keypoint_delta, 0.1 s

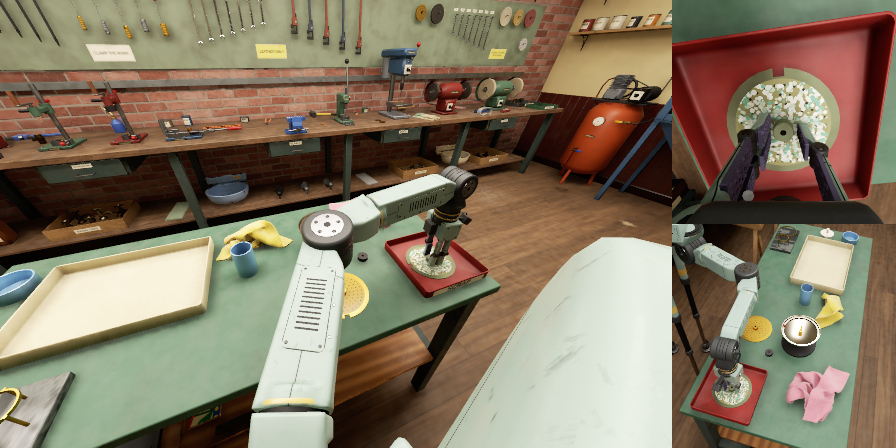R 297 490 505, 0 100 0, -23 0 97, 34. Base. Camera 517, 0 59 81, 100 0 0

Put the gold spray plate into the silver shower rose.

R500500500502500492498500507
